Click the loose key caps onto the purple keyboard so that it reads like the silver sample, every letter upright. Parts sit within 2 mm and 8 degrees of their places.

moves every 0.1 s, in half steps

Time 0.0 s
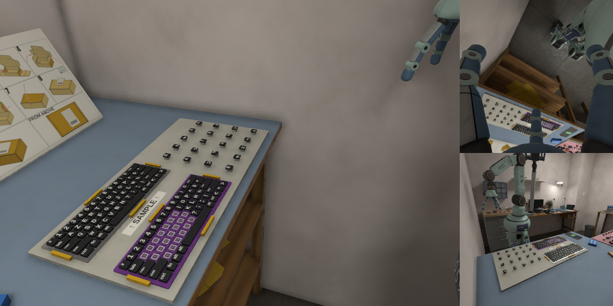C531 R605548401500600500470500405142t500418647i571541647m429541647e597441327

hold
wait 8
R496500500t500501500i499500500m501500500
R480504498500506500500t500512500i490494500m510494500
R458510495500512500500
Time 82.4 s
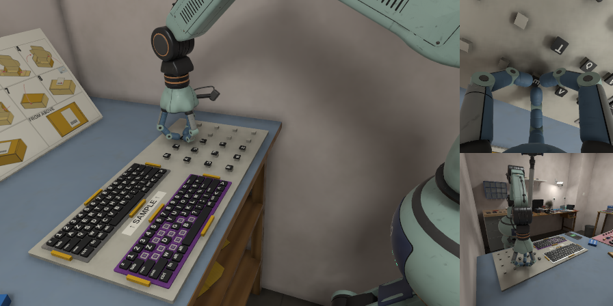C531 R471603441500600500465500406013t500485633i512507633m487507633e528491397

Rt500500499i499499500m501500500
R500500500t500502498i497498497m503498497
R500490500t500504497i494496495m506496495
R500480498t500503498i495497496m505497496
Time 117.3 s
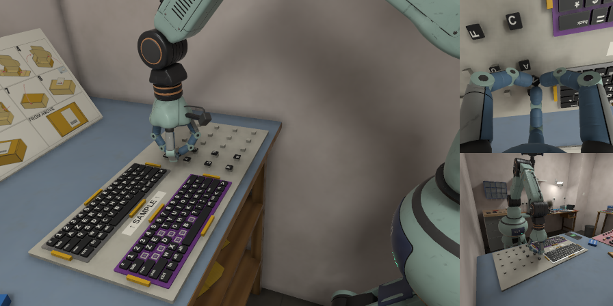C531 R470599413500600500413500450013t500485633i513507633m488507633e528479383

R513500427498590500500
R515500427498588498500
R512500429500588500500
R513500427500592500500
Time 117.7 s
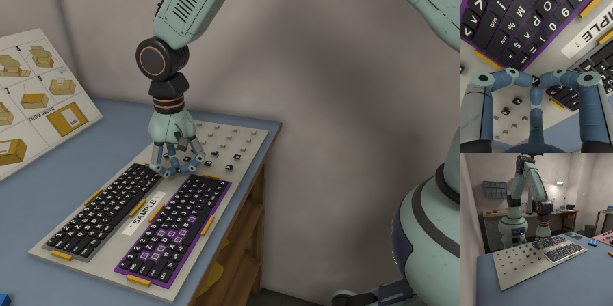C531 R473599395500600501403500524013t500485633i513507633m488507633e529474375

R513500427498590500500
R513500427498590500500
R512500429498588500500
R513500427498590500500
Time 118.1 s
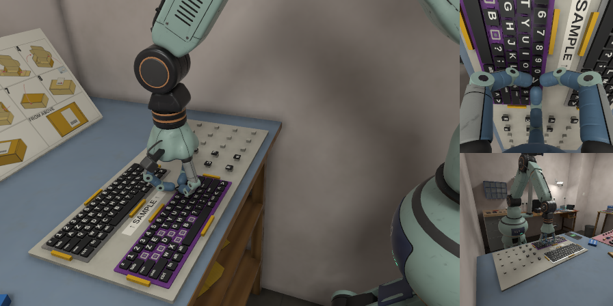C531 R476599380500600500438500579013t500485633i513507633m488507633e530470368

R513500427498592500500
R513500427498592500500
R512500429498588500500
R510500435498580500500
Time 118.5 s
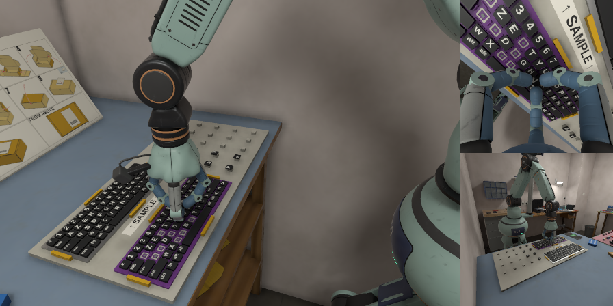C531 R479599366500600500493500600013t500485633i513507633m488507633e531467361

R508500445500568500500
R507500460500550500500
R505504476498530500500
R503514490498514500500
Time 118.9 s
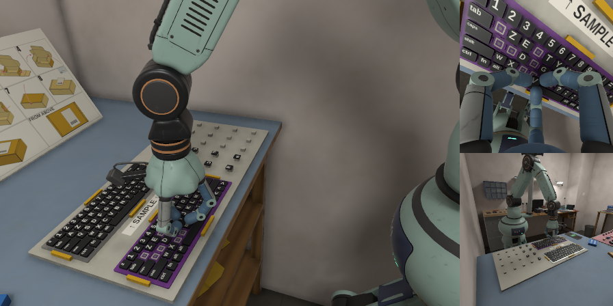C531 R480600357500600500532500595013t500485633i513507633m488507633e531467357

R500520496
R498514498
R500504500500500500500
hold
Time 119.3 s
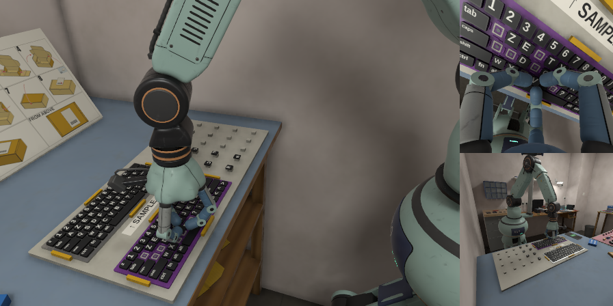C531 R480602356500600500533500594013t500485633i513507633m488507633e530468357

hold
R500504500
R502506498
R502506498t500504498m508497494
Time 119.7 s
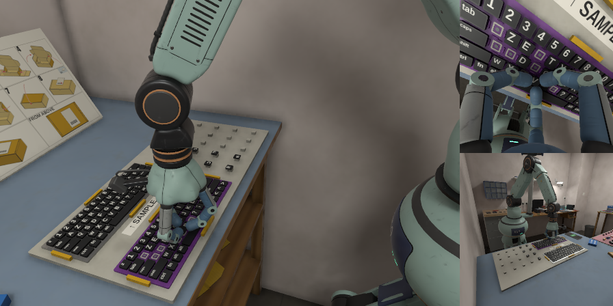C531 R480603356500600500533500594013t500485633i513507633m488507633e530469357

hold
hold
hold
Rt500502499i497498498m504498498
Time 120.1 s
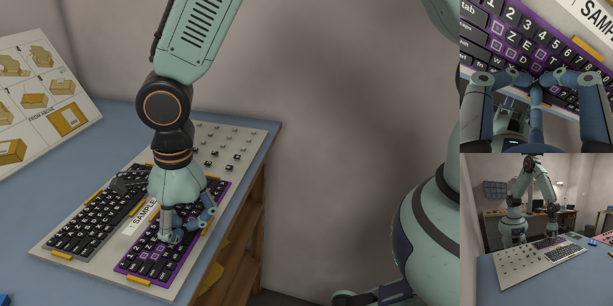C531 R480603356500600500533500595013t500485633i513507633m488507633e529469357

Rt500499500i500500501m500499500
Rt500498500i502501500m498501500
Rt500495500i504503500m496502500
Rt500494500i506504500m494504500
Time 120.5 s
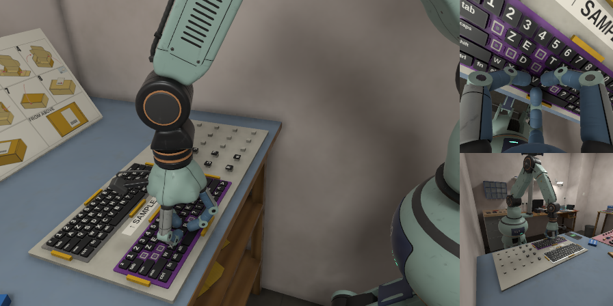C531 R480603356500600500533500595019t500482633i515508633m486508633e529469357

Rt500496500
hold
Ri501501500
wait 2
R500494500
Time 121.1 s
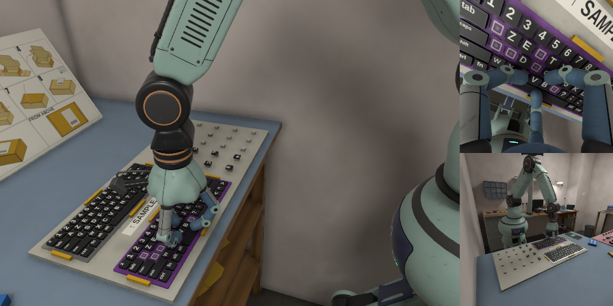C531 R480603356500600500533500595026t500479633i518510633m482510633e529469357

R502490502502500500500
R503490508508500497500
R506492515515500494500
R506494519519500494500
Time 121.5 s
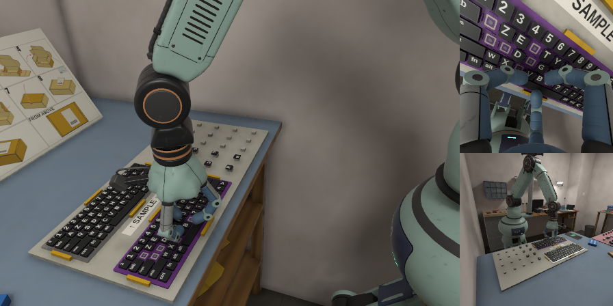C531 R482601359503600507532492594026t500479633i518510633m482510633e530468356

R506500517519502494500
R503514510513502495500
R500528504
R500522500
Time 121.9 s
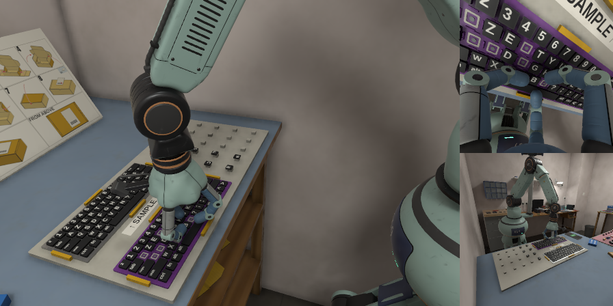C531 R482603360505599514533485593025t500481630i518510633m482510633e528470354

hold
Rt500497504
hold
R502508504t500496505
R502492504t500496506
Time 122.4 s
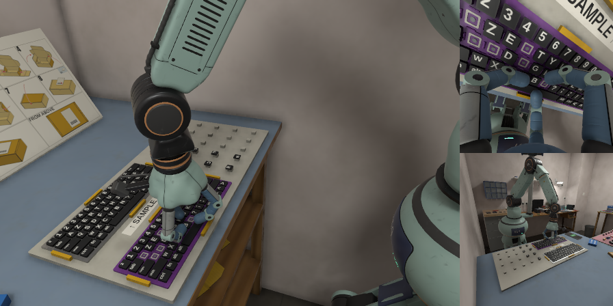C531 R482603360505599514533485593025t500480631i518511633m482511633e528470354

R501476506t500495506
R499470522496500502500
R499472544491500505500t500501499
R498484584487500505500t500502497
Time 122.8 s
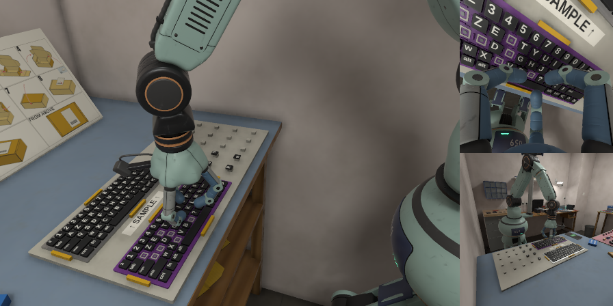C531 R482597367503599510533490594027t500477635i518511633m482511633e532466357

R497496616487500505500
R494500636487500505500
R496500642487502505500
R496500642
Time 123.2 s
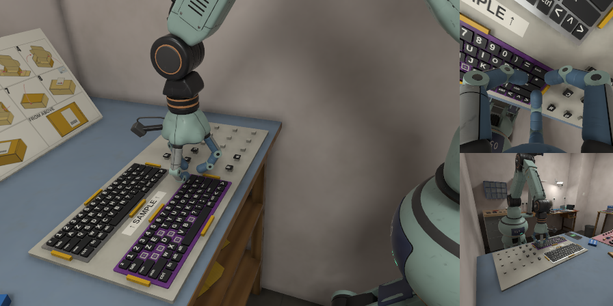C531 R481597396500600500535500594026t500479633i518511633m482511633e533468373

R496500638
R495500626
R498502604
R499512576
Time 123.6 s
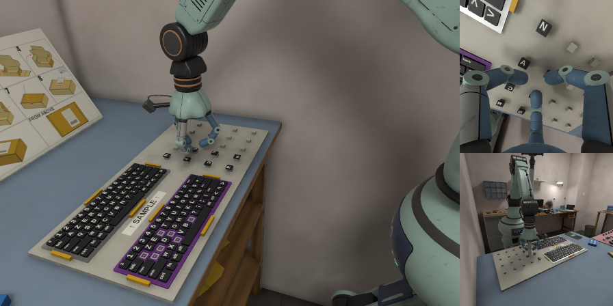C531 R480598422500600499534501594026t500479633i518511633m482511633e533475386

R497520544502502500500
R498524520
R499522506
R500514500
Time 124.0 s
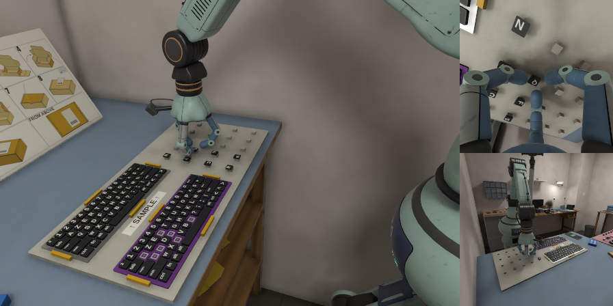C531 R480602426500600500535500594026t500479633i518511633m482511633e531480390

hold
hold
hold
R502502498t500505500i496498500m504497500
hold
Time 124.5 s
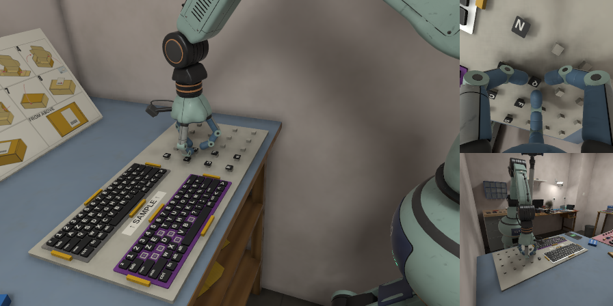C531 R480603426500600500535500594025t500480633i518510633m482510633e531480390

R502502500i496497500m505497500
Rt500504500i496497500m505498500
Ri496497500m505498500
Rt500504500i495498500m505497500
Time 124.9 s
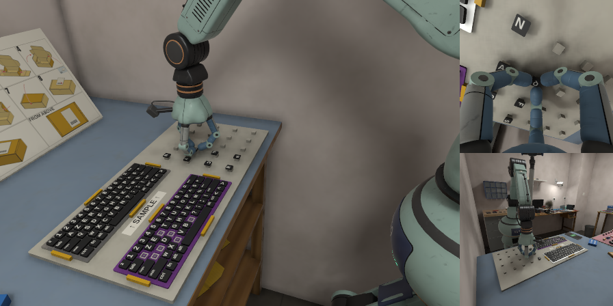C531 R480603426500600500535500594014t500485633i514507633m487507633e531480390

Rt500500499i497499498m502499498
R500500500t500502497i495497495m505497495
R500490500
R500480498500498500500t500503498i496498497
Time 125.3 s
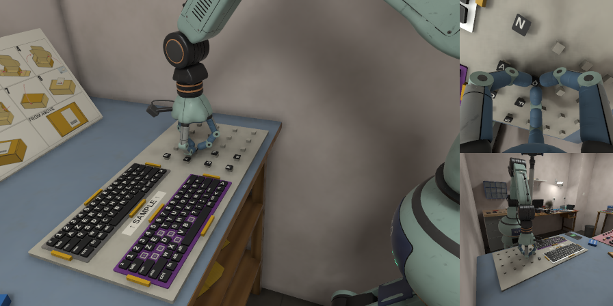C531 R480602426500600500535500594013t500484632i513507632m488506632e532479390

R499482488500486500500i495498497
R497488473500472500500t500504498m506498497
R493496453500448500500
R490498432500428500500
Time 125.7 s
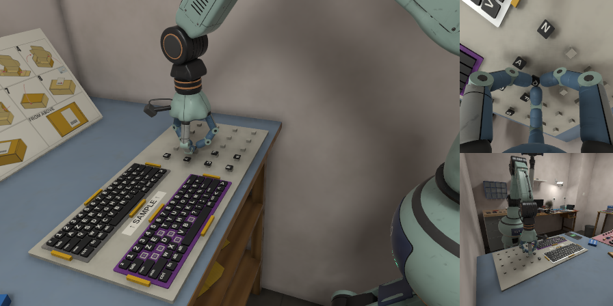C531 R480599420500600500514500599013t500485632i513507632m488507633e532476386

R489500420500416500500
R489500418500412500500
R490500416500410500500
R490500416500408500500
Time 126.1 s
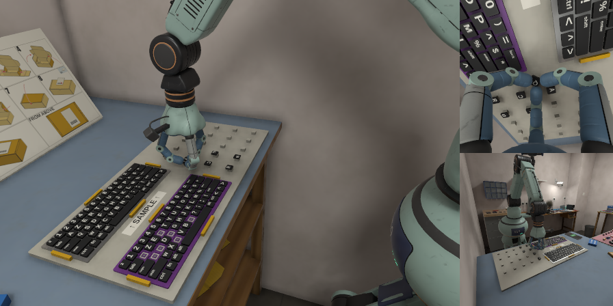C531 R477599402500600500450500587013t500485632i513507632m488507633e531473378

R490500416500410498500
R490498416500410498500
R489500418498410500500
R490500416498410500500
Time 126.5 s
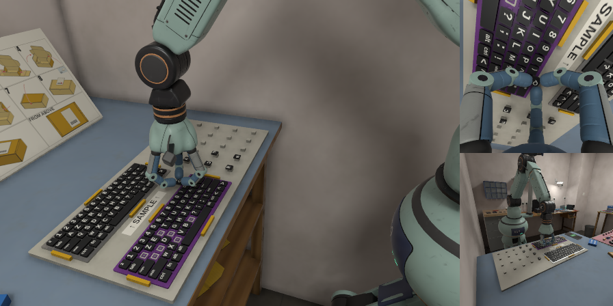C531 R475599384500600500407500536013t500485632i513507632m488507633e530471369

R492500416500410500500
R490500416500410500500i495497497m506497496
R489500418498410500500
R490500416498410500500
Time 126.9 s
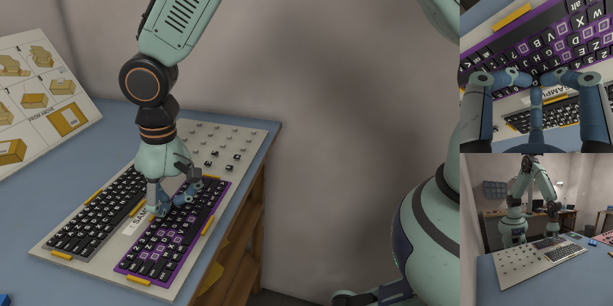C531 R473599366500600500405500469013t500485632i513507632m488507633e529470361

R490500416500410500500
R489500420500412500500
R490500426500420500500
R493500437500432500500
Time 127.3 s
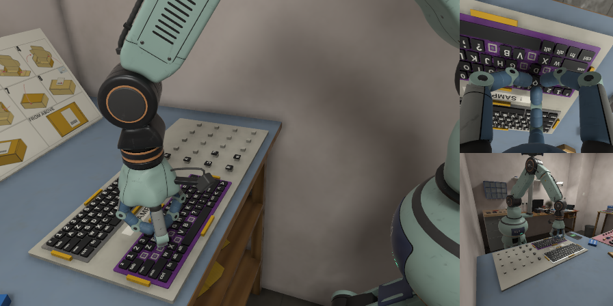C531 R471599349500600501443501418013t500485632i513507633m488507633e527471353

R495504455498450500500
R497510473498472500500
R497516488500486500500
R498520498
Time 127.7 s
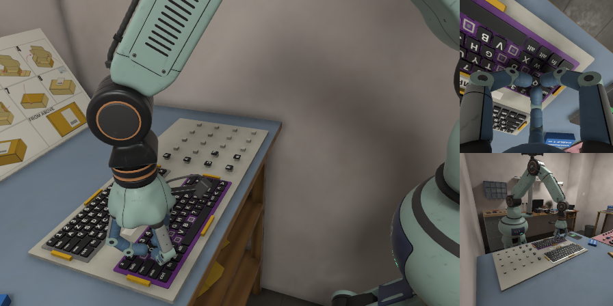C531 R470601342500600500466500406013t500485632i513507633m488507633e526472349

R500514500
hold
hold
hold
Rt500502499i496497498m504497497
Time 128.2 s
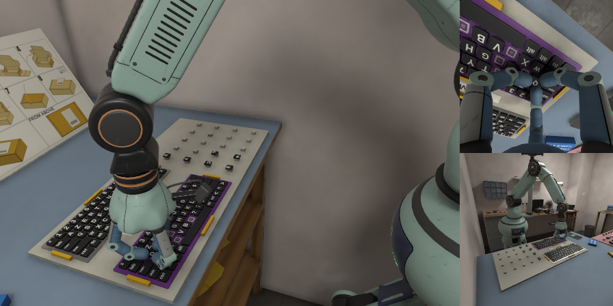C531 R470603342500600500467500406013t500485632i513507633m488507633e525473349

Rt500501499i499499499m501499499
Rt500499500i501501500m499501500
Rt500497500i503502500m497502500
Rt500494500i505503500m495503500
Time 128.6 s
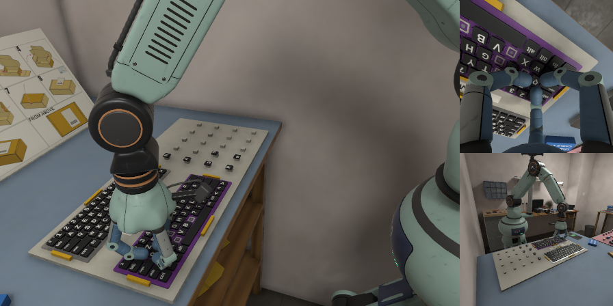C531 R470603342500600500467500406015t500484632i514508632m487507633e525473349

Rt500496500m494503500
Ri503502500
Rt500499500
hold
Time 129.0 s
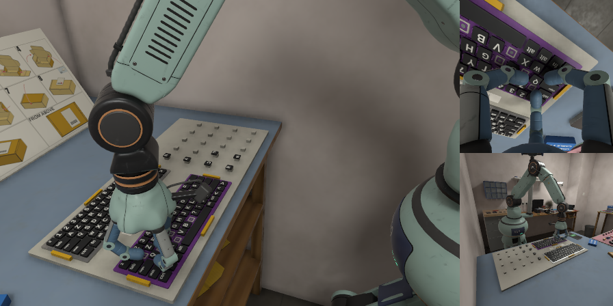C531 R470603342500600500467500406026t500479632i518510633m481510633e525473349

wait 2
R500496500
R502492500
R510490503501500492500
R519492506502500484500
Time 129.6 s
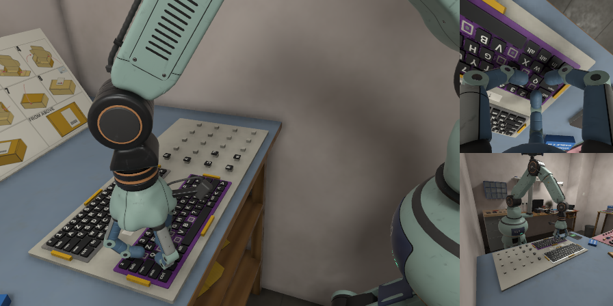C531 R471601342502600501467501406026t500479632i518510633m481510633e525473349

R523496507504500480500
R521502507504500480500
R512516503504500486500
R504528500
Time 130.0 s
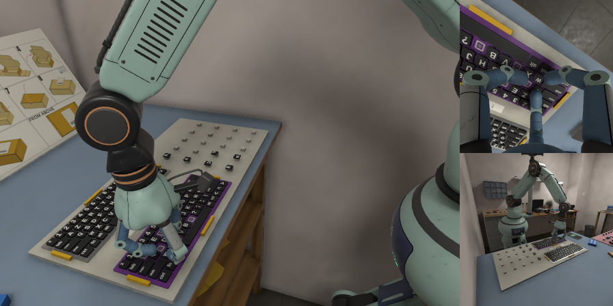C531 R475601344514599503467507406026t500479632i518510633m481510633e523475349

R500522500
R504514500m498502503
Rm498502504
Rm497502506
R504508500t500500501m497503506
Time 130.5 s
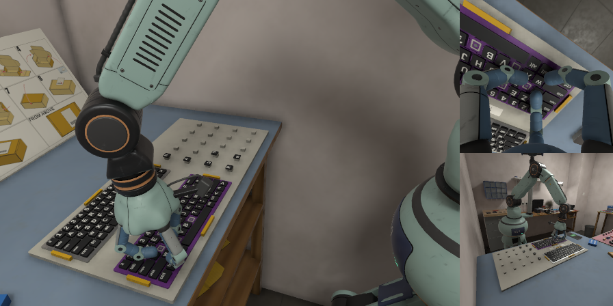C531 R475604344515599503467508406024t500479632i518510632m484509629e523476349

R504492500m496503507
R506476503500502500500m496503507
R506470519499510506500
R511474542501524510500m500500499
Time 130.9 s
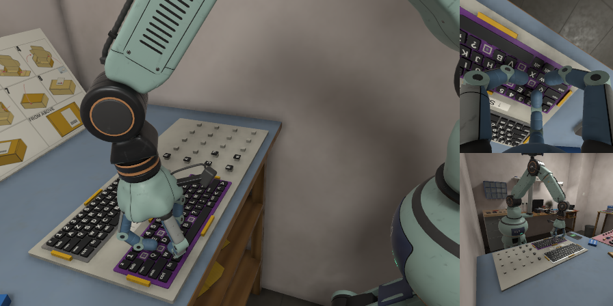C531 R476599346512599502462507408028t500479633i518510632m480512636e526473350

R517486578503546512500m502499497
R523494611502564514500
R527498630500574514500
R529500632501578512500
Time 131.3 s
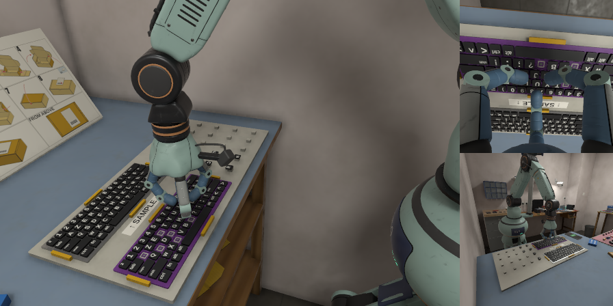C531 R481598371502600500422502437026t500479633i518510632m482511633e532467361

R530500636501580508500
R529500634502580502500
R529500634502580500500
R528500636500580498500
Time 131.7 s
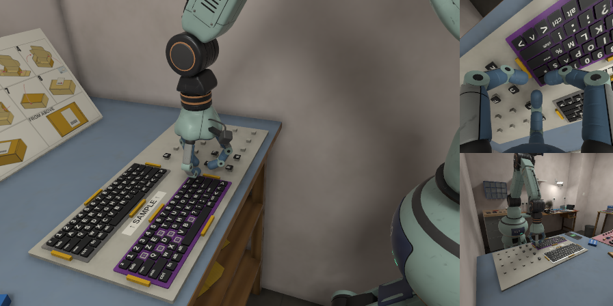C531 R487597400500600500400500493026t500479633i518510632m482511633e536467375

R526500622500570498500
R522502601502560500500
R516510572502544500500
R509520543502526500500
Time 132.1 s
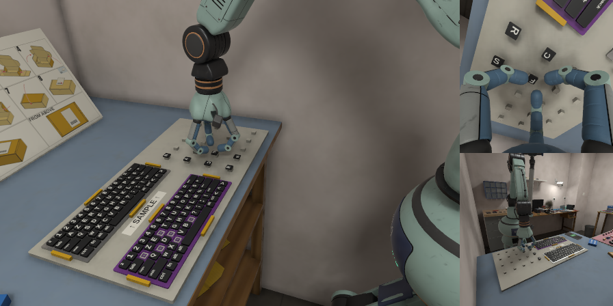C531 R492599419500600499405500533026t500479633i518510632m482511633e538470386

R502524520
R502524504
R500514500500500500500
hold
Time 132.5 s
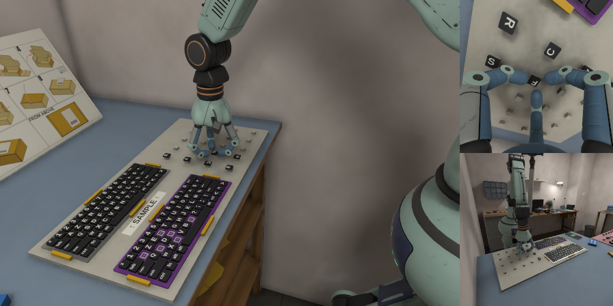C531 R492603421500600499406500535026t500479633i518510632m482511633e536473388

R500500500
hold
hold
R502500498
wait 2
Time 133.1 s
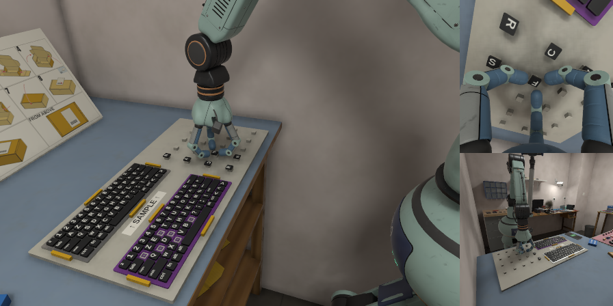C531 R492603421500600500406500535026t500479633i518510632m482511633e536473388

hold
R502500500t500505499i496498500m505497499
hold
Rt500505500i496498500
Rt500504500i496497500m504497500
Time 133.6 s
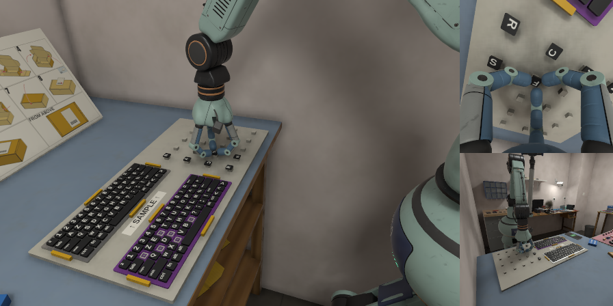C531 R492603421500600500406500535016t500484632i514508632m486508632e536473388

Rt500503500i496497500m504498500
Rt500504500i496497500m504498500
Rt500500499i499499499m501499499
Rt500502498i496498497m504498497
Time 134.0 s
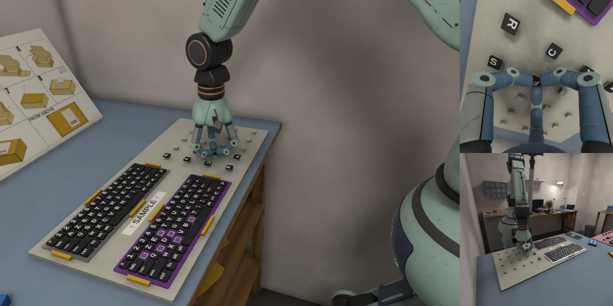C531 R492603421500600500406500535013t500486633i513507633m488507633e536473388

Rt500504497i493496495m506496495
hold
hold
Ri494497495
